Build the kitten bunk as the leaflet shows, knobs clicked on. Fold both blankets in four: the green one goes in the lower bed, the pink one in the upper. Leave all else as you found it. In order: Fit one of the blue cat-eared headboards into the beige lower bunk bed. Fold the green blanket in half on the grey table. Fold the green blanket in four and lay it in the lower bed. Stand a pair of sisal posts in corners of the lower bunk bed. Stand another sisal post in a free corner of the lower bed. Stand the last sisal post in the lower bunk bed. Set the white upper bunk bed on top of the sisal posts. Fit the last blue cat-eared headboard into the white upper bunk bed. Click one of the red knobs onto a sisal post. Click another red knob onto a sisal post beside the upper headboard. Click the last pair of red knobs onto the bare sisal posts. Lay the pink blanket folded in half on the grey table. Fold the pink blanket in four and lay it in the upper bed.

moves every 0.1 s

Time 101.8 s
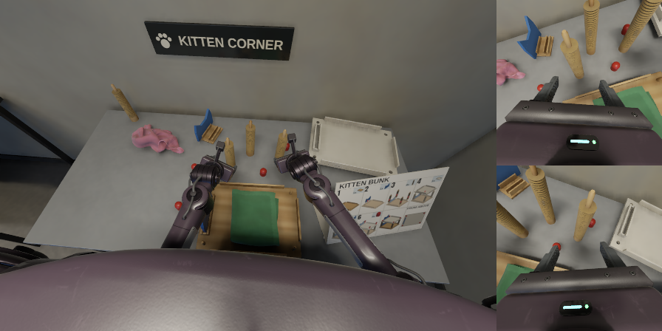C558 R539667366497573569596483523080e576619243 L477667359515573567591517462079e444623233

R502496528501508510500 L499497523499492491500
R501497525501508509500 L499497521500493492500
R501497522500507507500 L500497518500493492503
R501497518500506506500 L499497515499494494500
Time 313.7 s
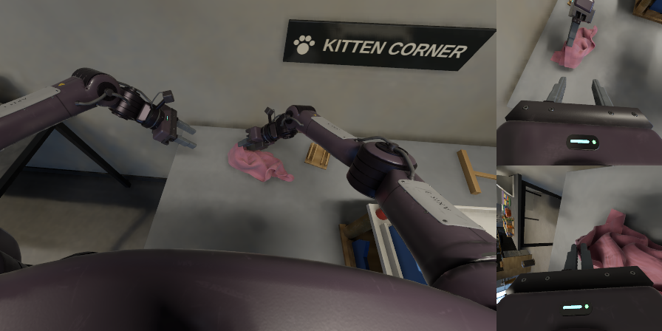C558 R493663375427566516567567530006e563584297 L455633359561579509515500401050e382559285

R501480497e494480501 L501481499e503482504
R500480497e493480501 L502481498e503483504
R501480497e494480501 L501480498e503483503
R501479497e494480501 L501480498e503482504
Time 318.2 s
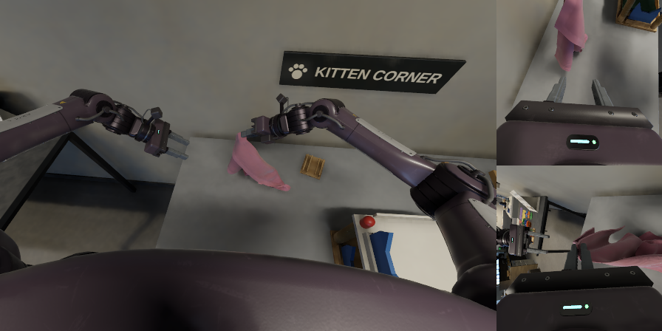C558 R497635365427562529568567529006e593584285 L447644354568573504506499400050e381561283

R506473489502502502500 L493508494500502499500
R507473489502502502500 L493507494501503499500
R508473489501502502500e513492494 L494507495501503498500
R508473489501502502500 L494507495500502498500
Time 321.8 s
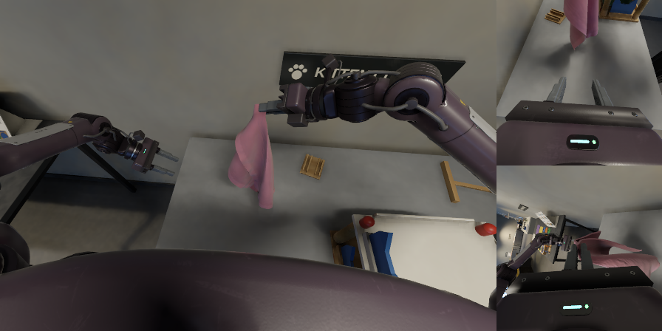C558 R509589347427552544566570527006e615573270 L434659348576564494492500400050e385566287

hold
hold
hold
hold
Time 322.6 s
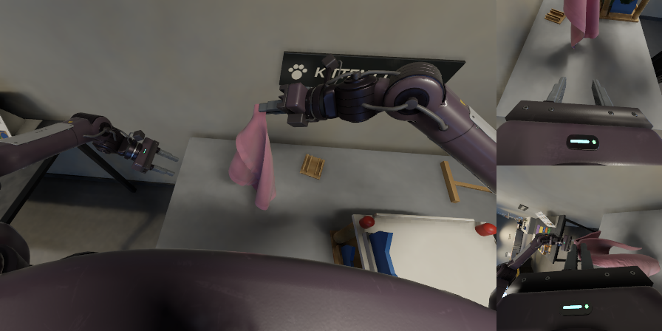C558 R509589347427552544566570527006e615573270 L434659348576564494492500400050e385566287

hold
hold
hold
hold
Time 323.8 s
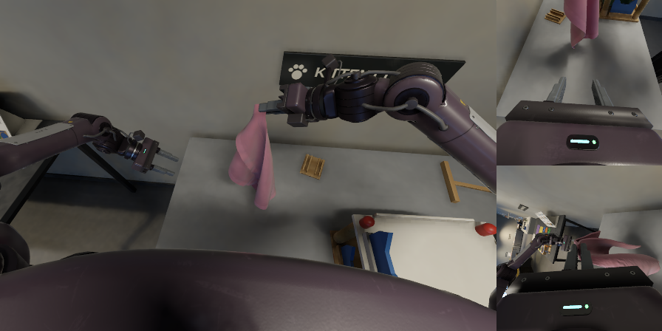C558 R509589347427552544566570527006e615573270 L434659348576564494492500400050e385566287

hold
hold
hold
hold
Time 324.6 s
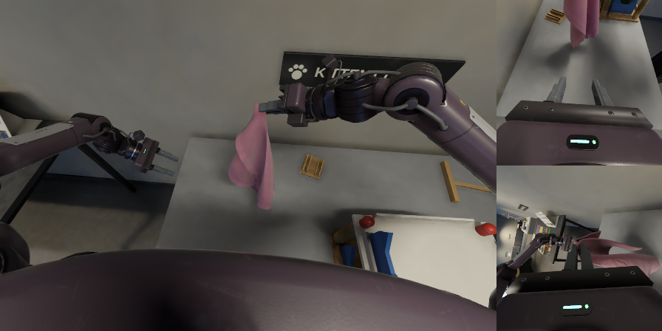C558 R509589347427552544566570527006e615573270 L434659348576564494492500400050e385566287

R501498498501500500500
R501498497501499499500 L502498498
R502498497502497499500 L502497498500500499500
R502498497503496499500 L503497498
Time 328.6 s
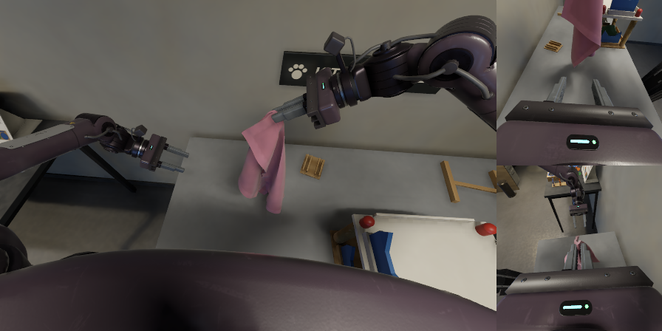C558 R514582334419558512514500599006e619560270 L447647345588547490489500401050e384567284

hold
hold
hold
hold
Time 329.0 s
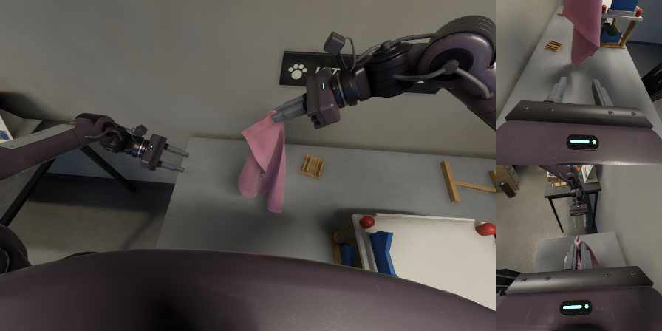C558 R514582334419558512515500599006e619560270 L447647345588547490489500401050e384567284

hold
hold
hold
hold
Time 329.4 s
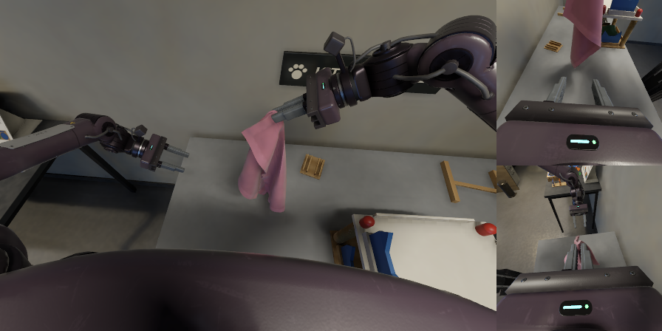C558 R514582334419558512515500599006e619560270 L447647345588547490489500401050e384567284

hold
hold
hold
hold
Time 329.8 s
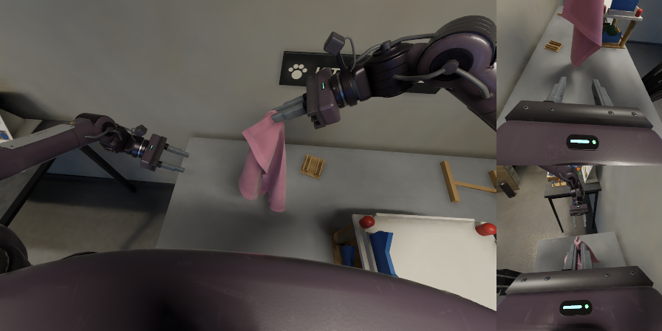C558 R514582334419558512515500599006e619560270 L447647345588547490489500401050e384567284

hold
hold
hold
hold
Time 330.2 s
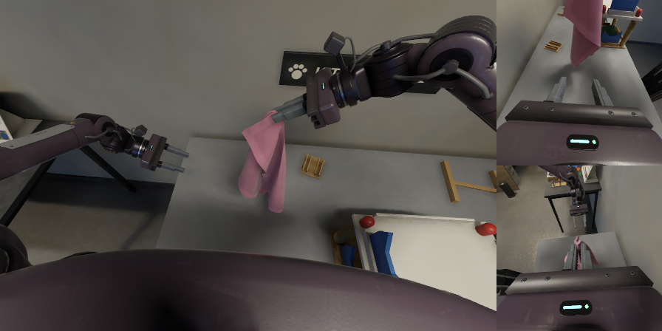C558 R514582334419558512515500599006e619560270 L447647345588547490489500401050e384567284

hold
hold
hold
hold
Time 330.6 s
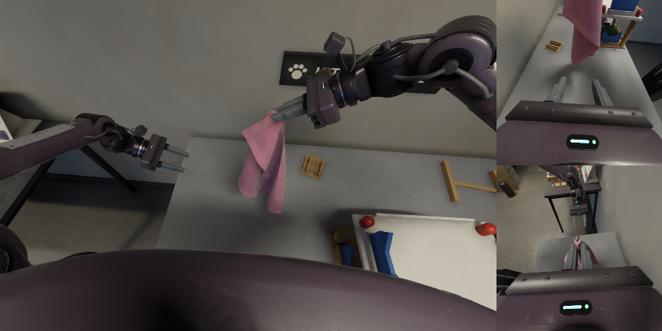C558 R514582334419558512515500599006e619560270 L447647345588547490489500401050e384567284

hold
hold
hold
hold
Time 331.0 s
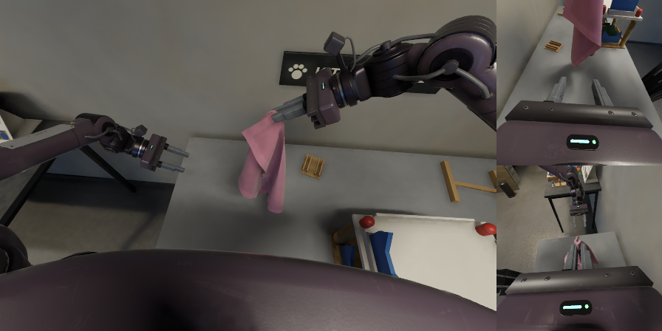C558 R514582334419558512515500599006e619560270 L447647345588547490489500401050e384567284

hold
hold
hold
hold
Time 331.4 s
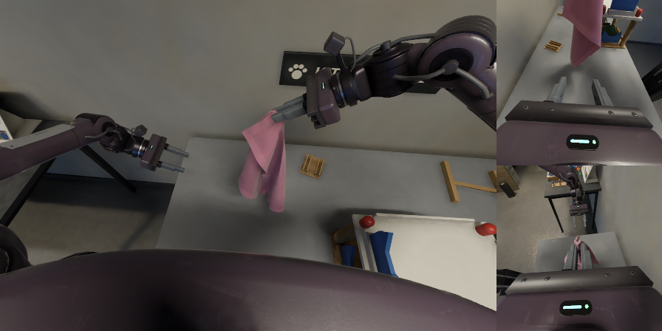C558 R514582334419558512515500599006e619560270 L447647345588547490489500401050e384567284

hold
hold
hold
L502495498500500499500
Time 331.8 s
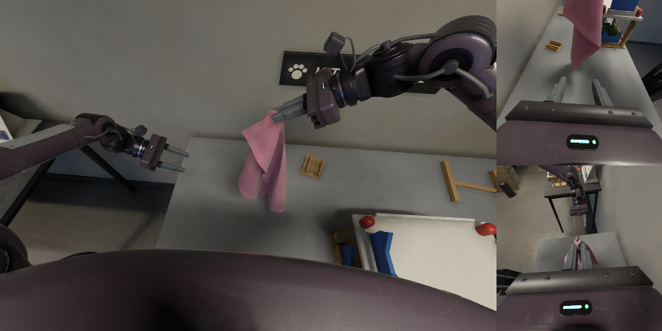C558 R514582334419558512515500599006e619560270 L447647345588547490489500401050e384567284

L504490497
L506484497500500499500
L509477496500500498500
L511472496
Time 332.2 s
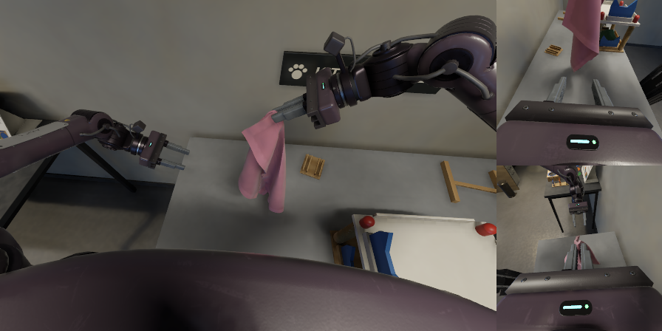C558 R514582334419558512515500599006e619560270 L449641344589545490489500401050e381565282

L512469495499500498500
L512467496499500497500
L513467496500500497500
L513468496500500497500
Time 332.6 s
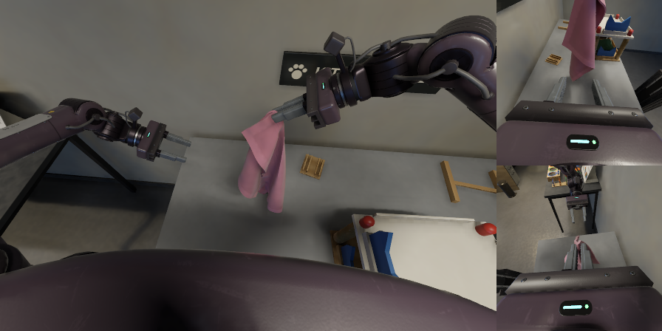C558 R514582334419558512515500599006e619560270 L454627343590542490489500401050e378562277

L512468495500500497500
L513468495500500497500
L513468495
L515469495500500498500
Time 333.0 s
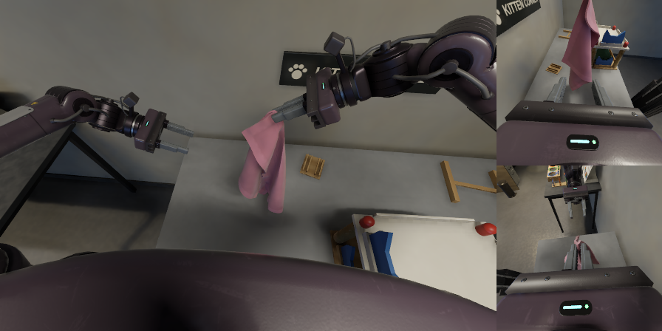C558 R514582334419558512515500599006e619560270 L459613341592539490489500401050e376559274

L518471494500500497500
L520473494500500497500
L521474494499500497500
L522476493499500497500e500497502
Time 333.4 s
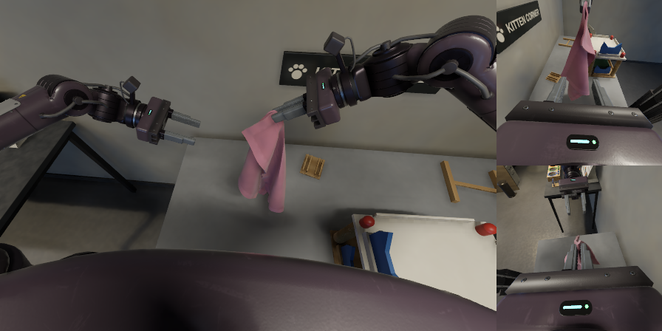C558 R514582334419558512515500599006e619560270 L468601339593535490489500401050e375558272

L522477493500500497500
L520480494500500497500
L517484494500500498500
L512488496500500498500
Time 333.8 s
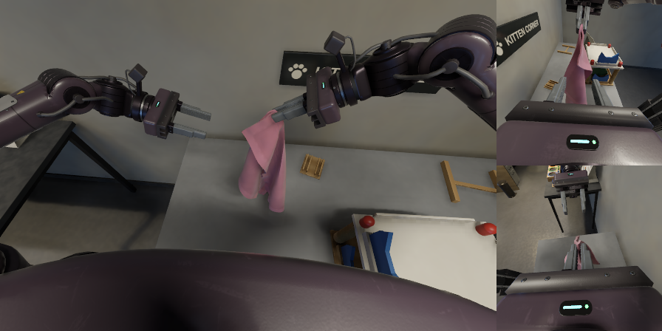C558 R514582334419558512515500599006e618560270 L476592337594532490489500401050e375557272

L507493497
L503496498
L501498498
hold
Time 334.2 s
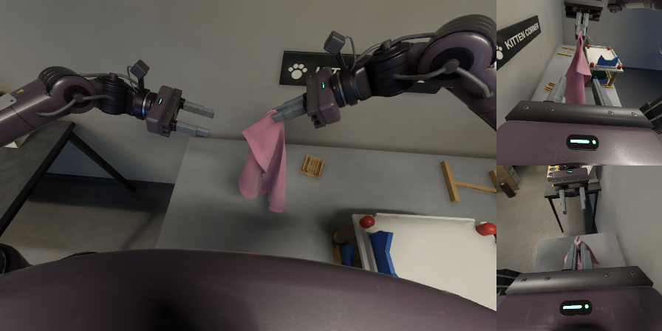C558 R514582334419558512515500599006e619560270 L478590336595530490489499401050e375557272

hold
L502500499501501500500
L504501499500502499496
L507502499500504499500
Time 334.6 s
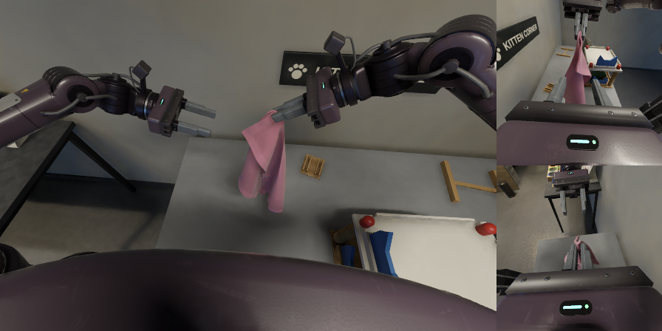C558 R514582334419558512515500599006e619560270 L479591337595530488487500401050e375557273

L509503500500505499494
L511503500500506499500
L512503500500507499497
L511503500500507498500
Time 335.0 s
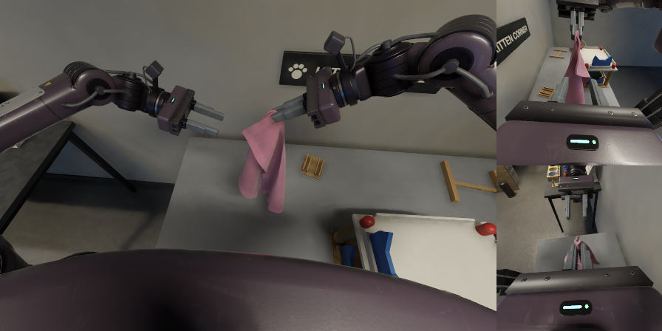C558 R514582334419558512515500599006e619560270 L484592337594528478477500403041e379560280

L511504500500507498497
L511504499500507499500
L512503499500507499500
L513503499500506498500
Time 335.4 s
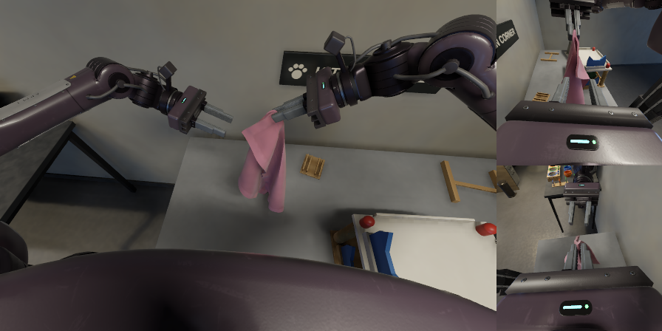C558 R514582334419558512515500599006e619560270 L489594337591525468467500406038e385561288

L513504497500504499500
L515504495500503500500
L516504493
L517503492
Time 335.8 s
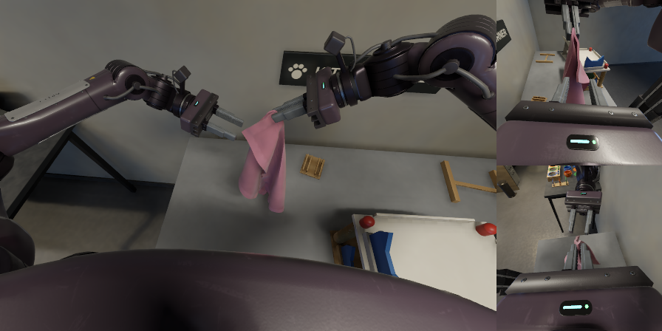C558 R514582333419558512515500599006e618560270 L495596335590525464463500407038e389563292

L517503492
L515503493
L512503494
L508502495
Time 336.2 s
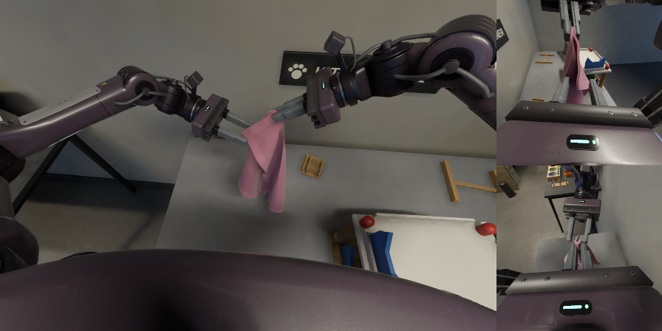C558 R514582334419558512515500599006e618560270 L501598333590525465463500407038e390566294

L505501496
L503500497
hold
hold
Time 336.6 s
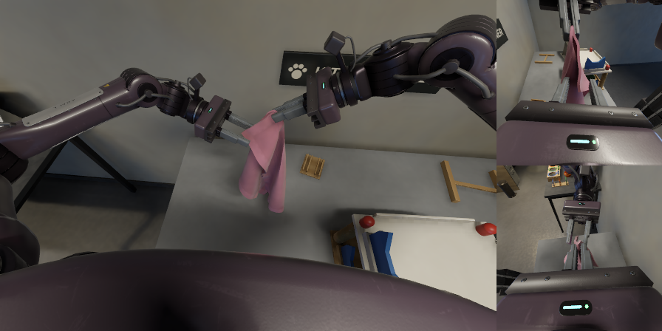C558 R514582334419558512515500599006e618560270 L503598333590525465463500407038e391566294

hold
hold
L499499499
hold
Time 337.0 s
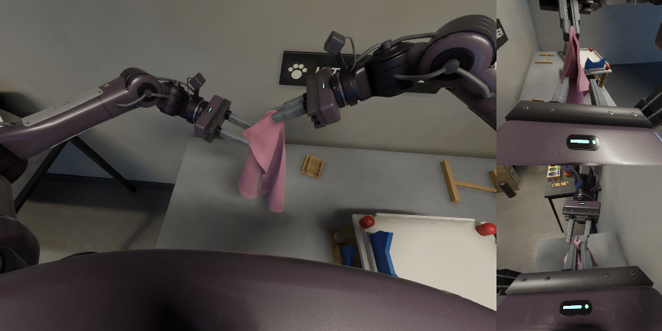C558 R514582334419558512515500599006e618560270 L502598333590525465463500407038e391566294

L499500499
hold
hold
hold
hold
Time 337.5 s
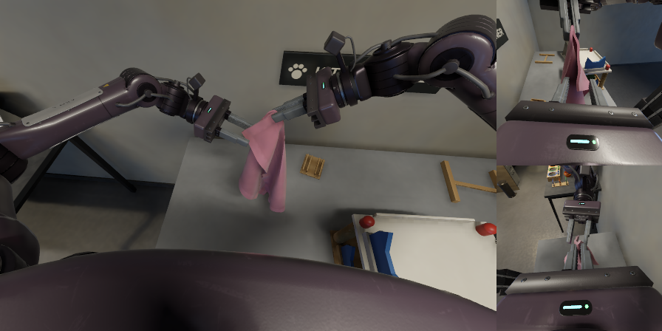C558 R514582334419558512515500599006e618560270 L502598333590525465463500407038e391566294

hold
hold
hold
hold
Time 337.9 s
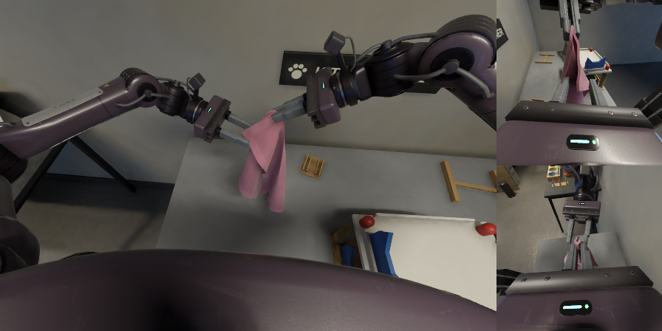C558 R514582334419558512515500599006e618560270 L502598333590525465463500407038e391566294

hold
hold
hold
hold
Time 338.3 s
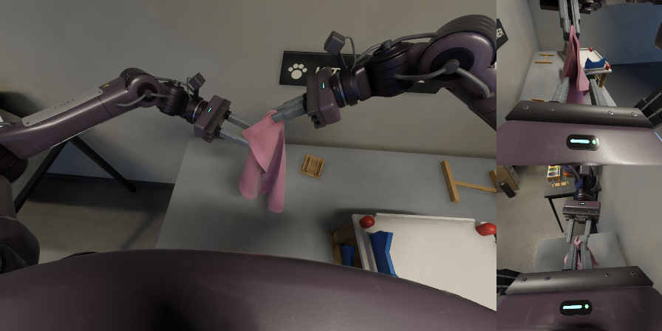C558 R514582334419558512515500599006e618560270 L502598333590525465463500407038e391566294

L500499498500500500462
hold
hold
hold
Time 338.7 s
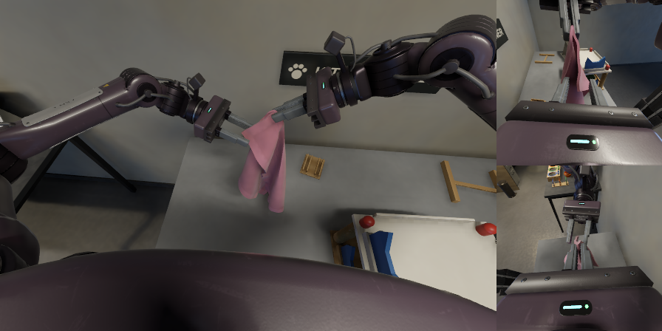C558 R514582334419558512515500599006e618560270 L502598333590525465463500407038e391566294

hold
hold
hold
hold
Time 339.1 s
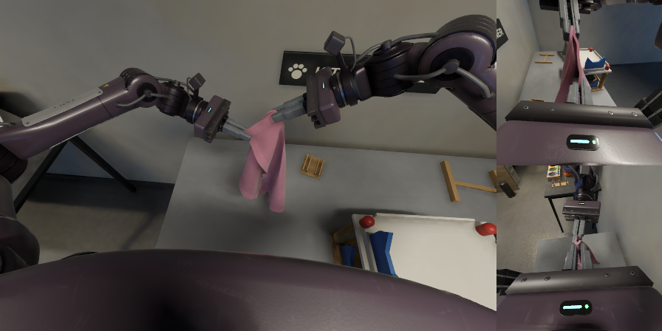C558 R514582334419558512515500599006e618560270 L502598333590525465463500407003e391566294

hold
hold
hold
hold
